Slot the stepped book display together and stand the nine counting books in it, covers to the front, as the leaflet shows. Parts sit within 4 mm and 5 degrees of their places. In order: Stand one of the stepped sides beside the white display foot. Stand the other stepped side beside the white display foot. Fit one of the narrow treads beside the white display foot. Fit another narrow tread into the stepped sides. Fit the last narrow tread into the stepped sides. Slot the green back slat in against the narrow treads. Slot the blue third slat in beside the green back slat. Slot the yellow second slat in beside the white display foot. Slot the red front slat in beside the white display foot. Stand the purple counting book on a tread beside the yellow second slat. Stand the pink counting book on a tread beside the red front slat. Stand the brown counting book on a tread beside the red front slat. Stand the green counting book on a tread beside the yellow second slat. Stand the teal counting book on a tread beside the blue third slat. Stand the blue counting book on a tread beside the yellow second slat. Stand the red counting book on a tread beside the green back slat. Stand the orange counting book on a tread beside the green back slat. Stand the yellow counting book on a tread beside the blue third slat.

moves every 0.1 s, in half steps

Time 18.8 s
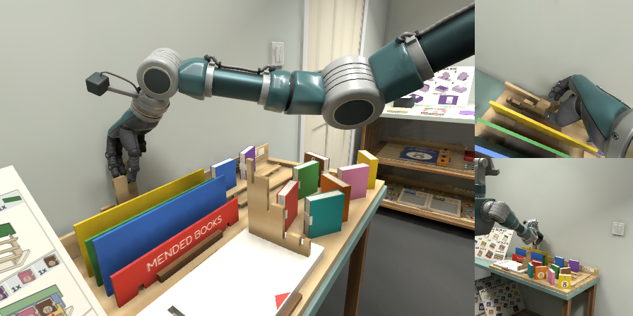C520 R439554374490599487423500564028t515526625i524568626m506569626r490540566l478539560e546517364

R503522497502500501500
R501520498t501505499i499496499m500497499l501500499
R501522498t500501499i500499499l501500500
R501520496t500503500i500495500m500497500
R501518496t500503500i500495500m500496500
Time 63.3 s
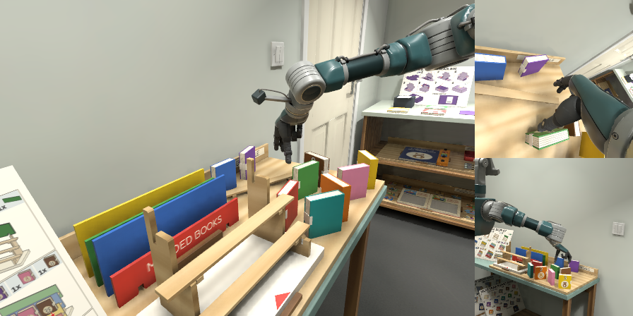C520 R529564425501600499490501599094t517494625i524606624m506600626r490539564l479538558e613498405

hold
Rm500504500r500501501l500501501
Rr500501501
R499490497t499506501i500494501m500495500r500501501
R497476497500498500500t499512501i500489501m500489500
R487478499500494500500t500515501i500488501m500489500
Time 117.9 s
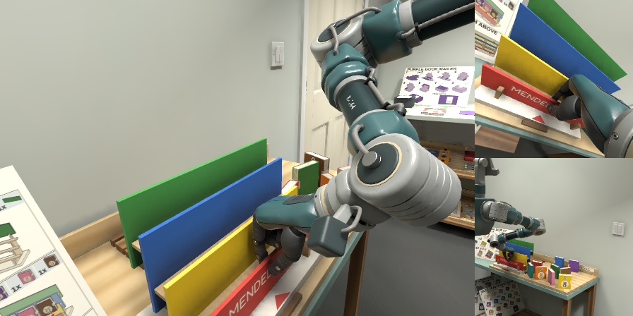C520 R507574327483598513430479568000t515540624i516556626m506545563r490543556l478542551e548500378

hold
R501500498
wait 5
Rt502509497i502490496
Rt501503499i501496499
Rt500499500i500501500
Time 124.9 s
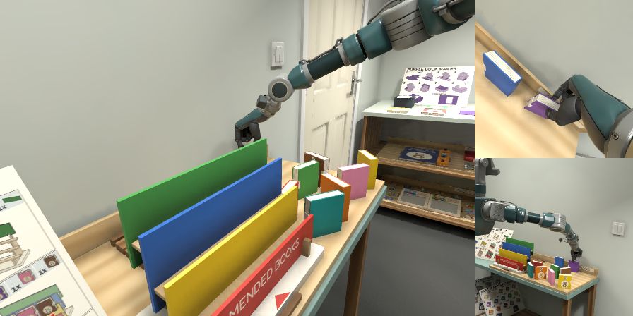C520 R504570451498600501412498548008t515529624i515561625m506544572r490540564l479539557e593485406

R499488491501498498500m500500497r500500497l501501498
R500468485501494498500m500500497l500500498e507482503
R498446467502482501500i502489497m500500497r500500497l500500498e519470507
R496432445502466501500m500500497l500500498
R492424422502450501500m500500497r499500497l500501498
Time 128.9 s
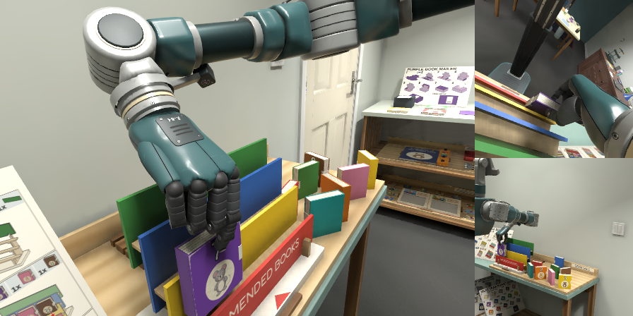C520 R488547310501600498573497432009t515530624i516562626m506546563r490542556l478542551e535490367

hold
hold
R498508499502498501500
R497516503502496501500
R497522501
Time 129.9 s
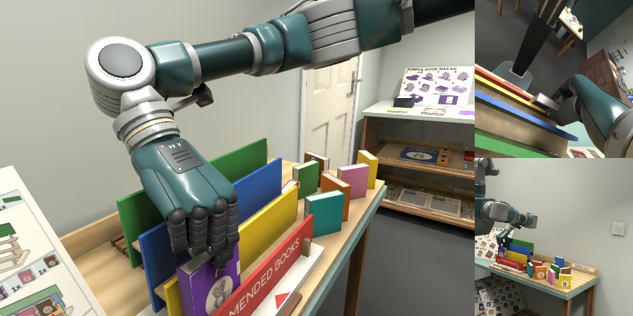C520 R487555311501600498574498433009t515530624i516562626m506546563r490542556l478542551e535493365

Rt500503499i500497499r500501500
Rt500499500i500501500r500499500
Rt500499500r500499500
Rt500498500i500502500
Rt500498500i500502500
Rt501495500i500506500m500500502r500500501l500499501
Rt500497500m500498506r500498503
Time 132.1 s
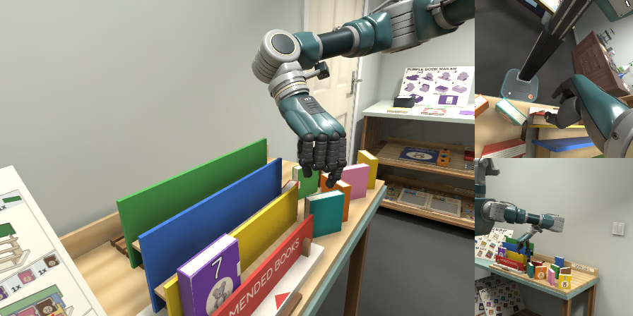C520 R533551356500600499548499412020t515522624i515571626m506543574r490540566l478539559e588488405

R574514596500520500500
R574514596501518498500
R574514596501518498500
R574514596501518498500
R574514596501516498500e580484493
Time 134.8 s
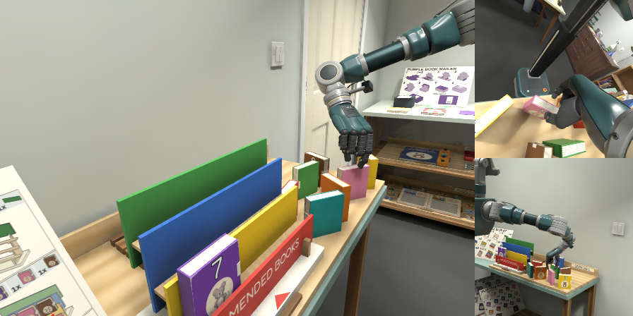C520 R569564405501600497523497403020t515522624i515571626m506543574r490540566l478539559e629485405

R500508500
R501510498
R501510498
R499510497
R500510496t500505500i500494500
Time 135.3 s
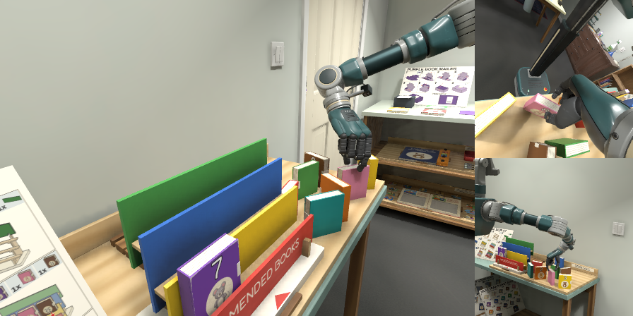C520 R569567405501600497523497403020t515522624i515571626m506543574r490540566l478539559e628486405

R500510496
R501510498t500505500i500494500
R501510498t500504500i500494500
R501508496t500504500i500494500
Rt500504500i501493500
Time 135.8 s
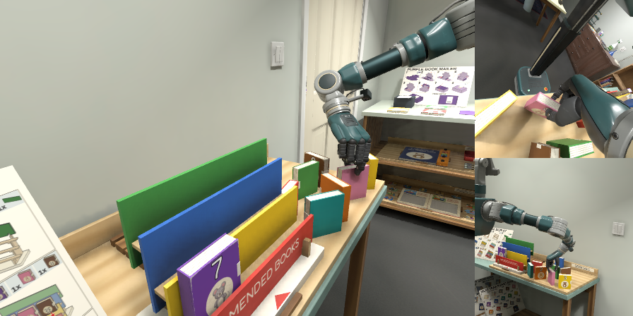C520 R569570405501600497523497403010t515528624i515563626m506543574r490540566l478539559e628487405

Rt500500499i500497499
Rt500504499i501493498m500500499r500500499
Rt501509497i502490496m500500497r500500497l501500498
R499490497500502500500t501513497i502489496e499490502
R498468493500506500500m500500497r500500497l501501497
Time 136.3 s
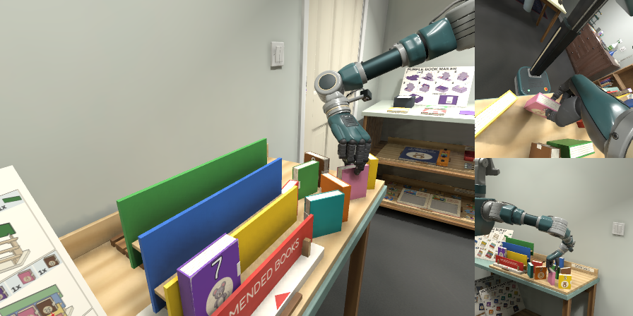C520 R569569405501600497522497403009t515528624i516561625m506544572r490540564l479539558e627487405

R493444484500518500500m500500497r500500497
R488426470501534498500m500500497l501500498
R482416458503552497500m500500497r500500497l500500498
R473410448503566497500
R462412438503574499500m500500497r500501497l500500498
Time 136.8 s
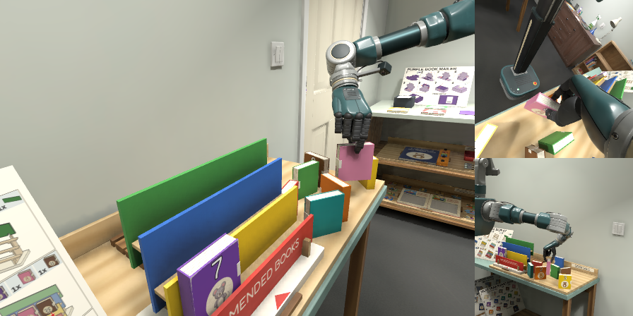C520 R565551398502600499486499401008t515529624i516561625m506544568r490540560l479540554e638480402

R447416427501576498500
R432424421501574496500m500500497r500501497l500501498
R420434421501568496500
R412444422501562498500t502512497m500501497r500501498e471490514
R412452424501556498500e453490520
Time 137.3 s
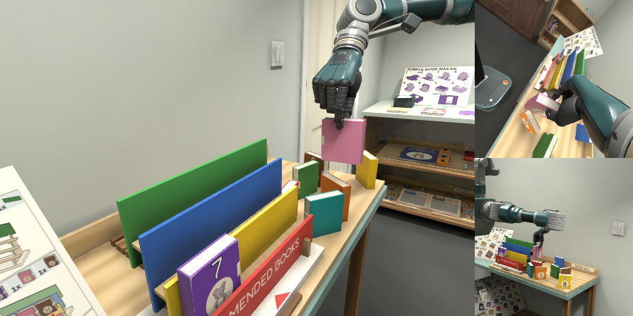C520 R547532379505600499430503429008t515529624i516561625m507544564r490542557l478541552e640476401

R412458424501550498500r499501499l500501499e432490525
R411464426501546498500e414490526
R413470427501546498500e402486526
R417474428503548499500
R421478428503548499500
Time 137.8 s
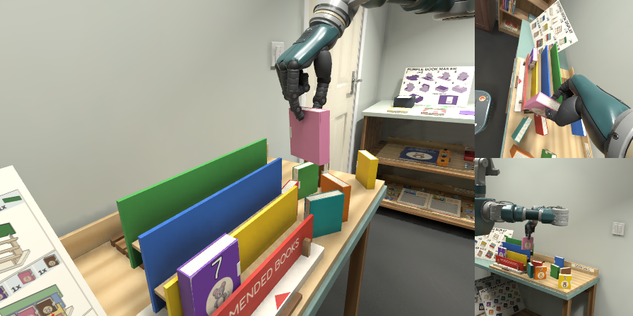C520 R524523360507600498406506465009t516529624i516561625m507545563r490542556l478542551e616473408

R427484430502552501500
R434492429504556501500
R441502427506562502500
R451514429507566505500
R464526432506572507500e360506451
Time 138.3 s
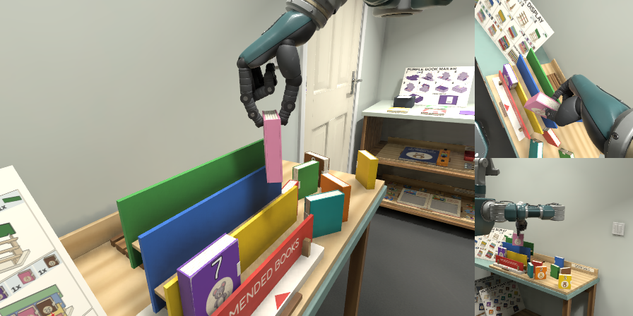C520 R507523342505600499402505517009t516529624i516561625m507545563r490542556l478542551e581471404

R478540437505572509500
R487556445505568509500
R495570457503556508500
R498578471504538506500
R500572483503522503500
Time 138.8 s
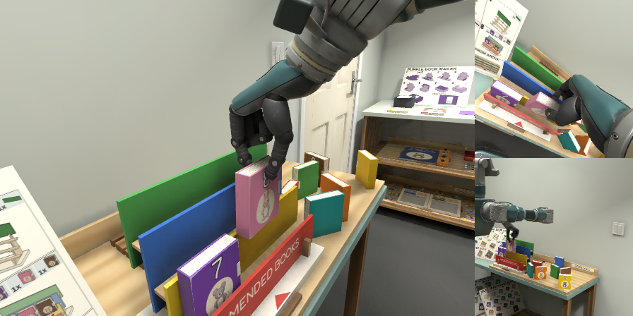C520 R503538330498600502423497564009t516529624i516561625m507545563r490542556l478542551e554482390

R501558492502512501500e487534484
R502540494e496516494
R501522496
hold
R499502497
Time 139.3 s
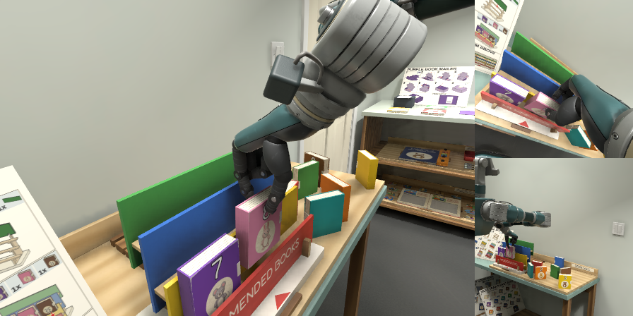C520 R503547329498600503427496568009t516529624i516561625m507545563r490542556l478542551e552487387

hold
hold
hold
R497506501497496497500
R494516504494494493500
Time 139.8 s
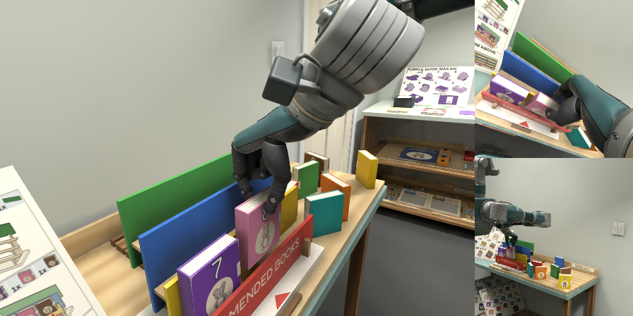C520 R503548329498600502426498567009t516529624i516561625m507545563r490542556l478542551e553487388

R496522505496496494500
R499524502
R501522498
R500518496
R500512496
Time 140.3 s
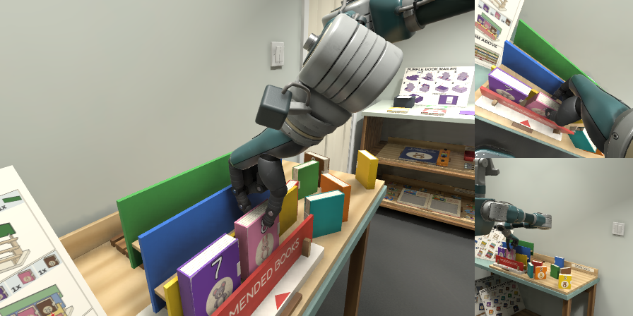C520 R503554330501600500425501566009t516529624i516561625m507545563r490542556l478542551e555490388

R501508496t500509498i501492498r500501500
R501504498t500503499i500497499r500501500
R501500498500498500500t500499500i500501500r500499500
Rt500499500r500499500
Rt500499500i500502500
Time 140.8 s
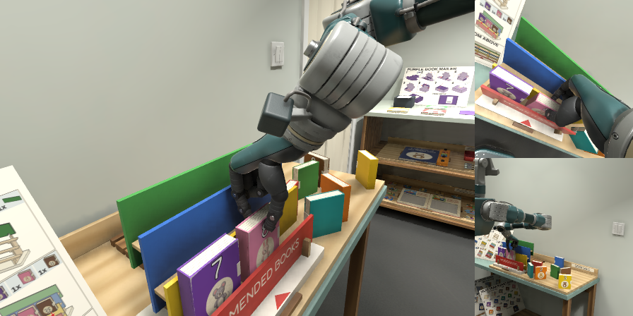C520 R503555330501600500424501565011t515527624i516562625m507545563r490542556l478542551e555491388

Rt500498500i500503500
Rt501497500i500505500
Ri500505500
R501496498t500499500i499504500
R503476499500502500500i500503500m500499503r500499502l500499502
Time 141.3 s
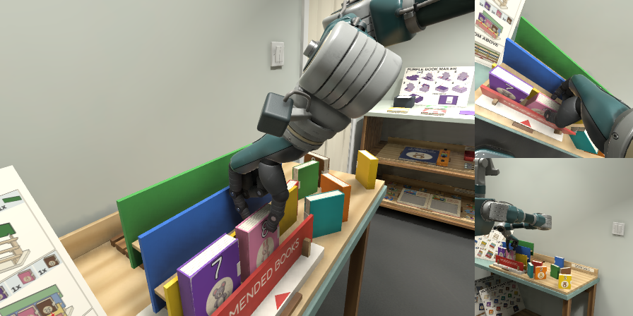C520 R503555330501600500424501565017t516524624i516567625m507545563r490542556l478542551e555491389

R507454503499506497500m500499506r500499506l500499503e502472507
R526444521497520497500i500501500l501498506e516470519
R547446544496534494500t499498500i499503500m500500506l501499504e533468530
R566464571493552491500m500500506r500500502l500500503e548450541
R573482591492564488500m500500502r500500502l500500502e564434549
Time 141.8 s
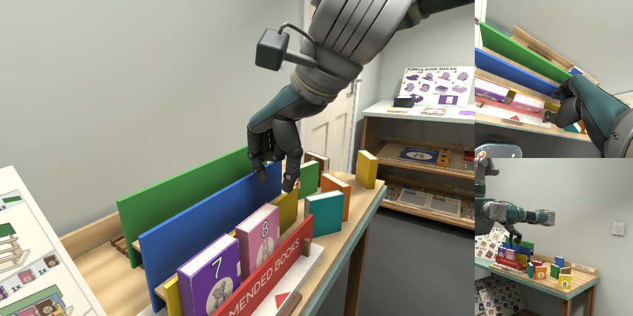C520 R512543339504600495442506581019t515523624i515571625m507544571r490541562l478540557e561482395

R572496606494570487500t500499500m500500502r500500502e572436546
R565506614495572485500m500500502r500500502e581464541
R558514620497570486500r500500502l501500501e589490537
R552518624500570485500e586504532
R550520623502568484500r500500502e575506523
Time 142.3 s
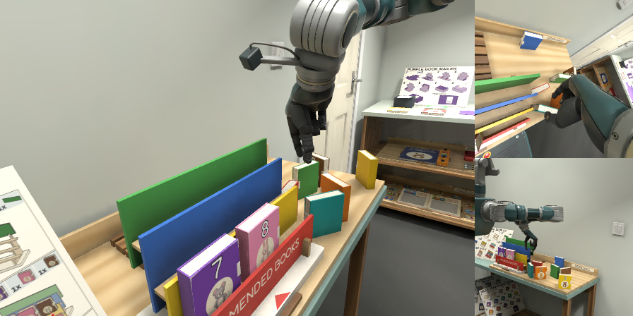C520 R528545370510599486503514599020t515522624i515572625m507543574r490541565l479540559e583474405

R547522620502566484500l500499501e564506517
R547524620502566484500e558510512
R547524620500566483500e542496508
R550526619500564483500e528490505
R548526618502562484500e516500502
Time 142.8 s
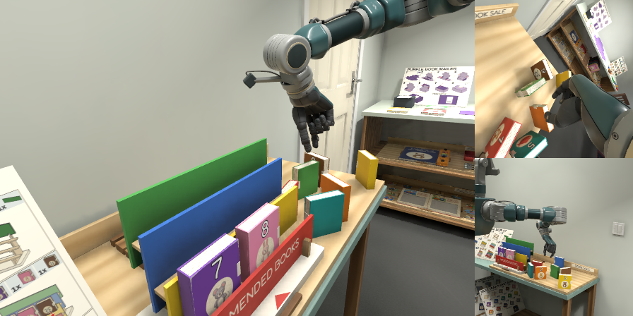C520 R541551402514597479561509579020t515522624i515572625m507543574r490541566l478539560e595474408

R545526608502558484500
R542528596502552484500
R534528578503542486500
R525530562504532491500
R517530539503522493500
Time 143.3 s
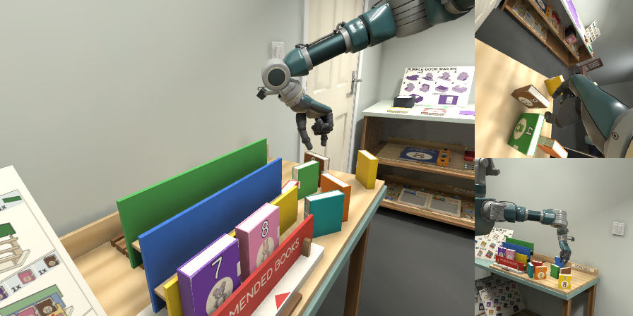C520 R551559426516595473589498546020t515522624i515572625m507543574r490541566l478539560e594480407

R511530522502512494500
R503522508
R500512500
hold
hold
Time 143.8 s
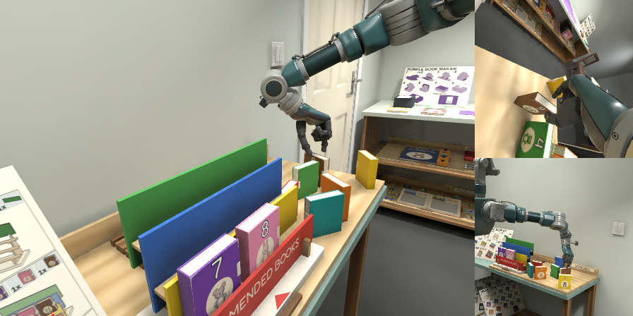C520 R553564430517595473591495541020t515522624i515572625m507543574r490541566l478539560e592483406

hold
R501500498
R500504500
R500508500502500501500
R501510498
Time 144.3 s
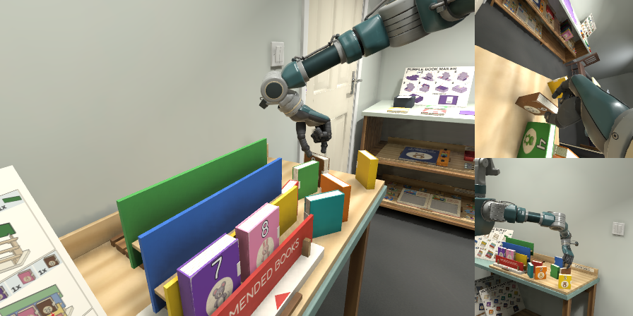C520 R553566430517595473591495541020t515522624i515572625m507543574r490541566l478539560e591484406

R501510496
R501510496
R501510498t500505500i500495500
R499510497
R500510496
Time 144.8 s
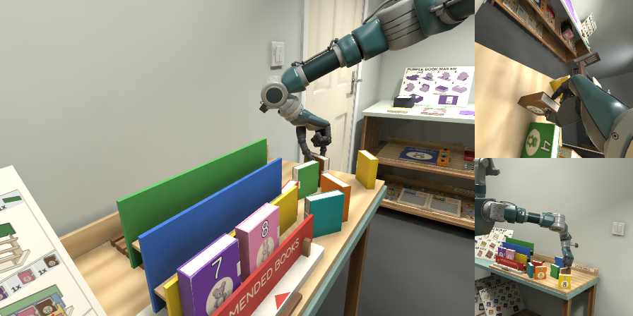C520 R553569430517595474591496541014t515526624i515568625m507543574r490541566l478539560e590485406

R501510496t500504500i500495500
R501508496t500504500i500495500
Rt500504500
Rt500504500i501495500
Rt500501499i500497499
Rt500505498i501493498m500500498r500500498l501500499
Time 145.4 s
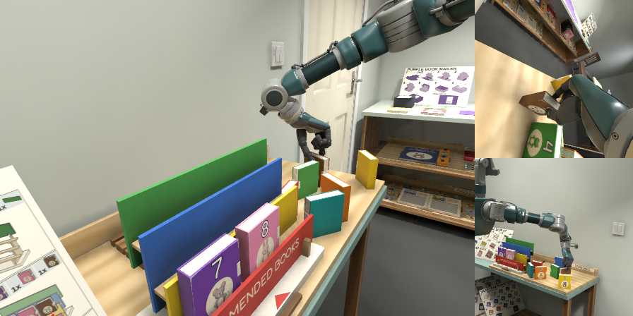C520 R553570430517595474591495541009t515530625i515564626m507543574r490541566l478539560e590486406

Rt501510497i502489497m500500497r500500497l501500497
Rt501512497i502490497
R501486496m500500497r500500497
R504468495502496501500i501490497m500500497r500500497l501501497e509478506
R511444487503486503500m500500497e532460511
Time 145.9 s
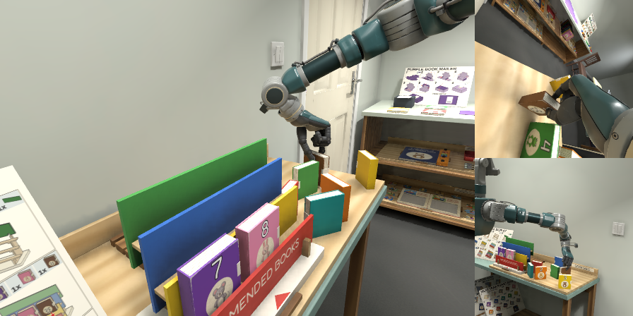C520 R553568430517595474591495542008t515530624i516563625m507544570r490540562l479539556e591484406

R522422477504474506500m500500497r500500497e561452514
R528408462507460509500m500500497r500500497l500500498e584444512
R527404444506446511500
R509410422504436510500m500500497r500501497l500500498
R486424404503432508500
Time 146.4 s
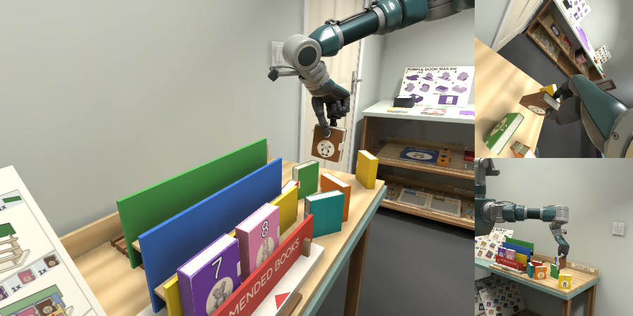C520 R558546419516598486567500574008t515530624i515563625m507544566r490540558l479540553e611471408

R465440394503432503500e496472499
R452454388501436503500m500501498r500501499l500501499e460458497
R444466387498438499500e439454495
R441472388496440499500e429468494
R439476388496442499500r499501499l500501499e415460486
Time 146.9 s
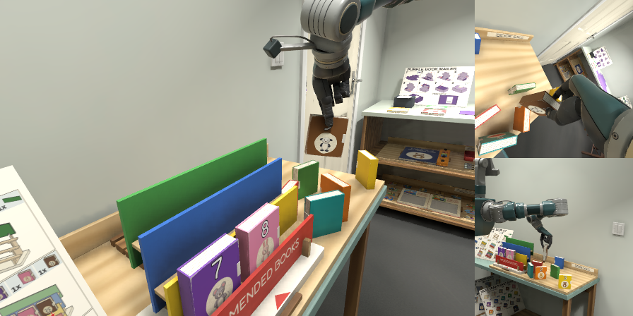C520 R546534391520598497514500599008t515530624i515563625m507545563r490542557l479541551e600462407

R437480389496444499500e406456478
R435484388497444497500e401468472
R435488388497442497500e405484469
R438492391500440496500e405486462
R442500397503440497500e408490455
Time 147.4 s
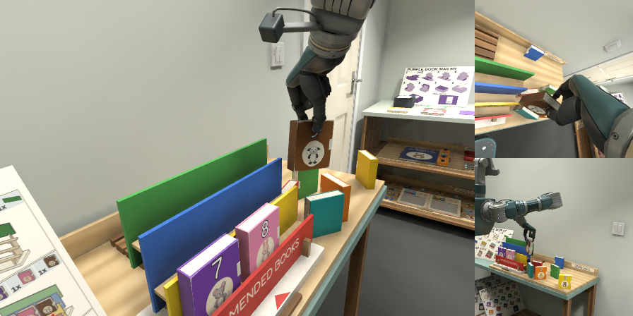C520 R529530363522597507462502593008t515530624i515563625m507545563r490542556l478542551e573454399

R449512411508444497500e415498453
R462530429512450498500e426510458
R474546451513460501500
R486560471510474502500
R493562484508486501500
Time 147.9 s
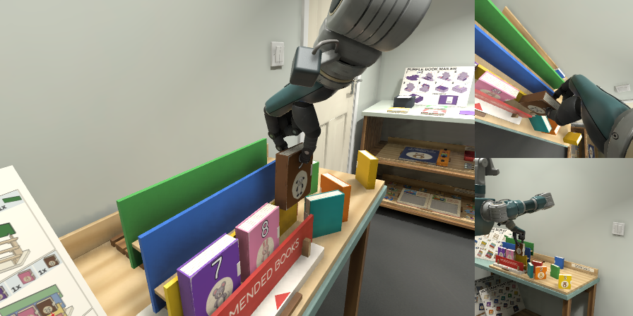C520 R519539348518595524429495570008t515530624i515563625m507545563r490542556l478542551e554457388

R497550492
R498532495502498501500
R501516496
R501506496
hold
